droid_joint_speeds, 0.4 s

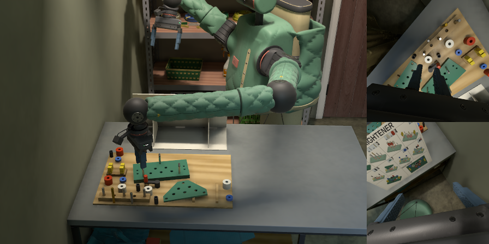R joints 139 41 -102 128 -67 67 -135, 549 -21 329, 33 27 -90, 64 -77 0, 110. L joints 116 52 -114 72 106 -91 20, 899 540 167, 0 0 -100, 5 -100 0, 25. Torso joints 445. Base. Camera 1322 1781 1140, -36 -77 -53, -90 44 -2

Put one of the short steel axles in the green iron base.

[0.00, 0.00, 0.00, 0.00, 0.01, 0.00, 0.00, 0.00, -0.03, 0.01, -0.02, -0.04, 0.01, 0.03, -0.03, 0.77, -0.004, 0.000, 0.000, 0.000]
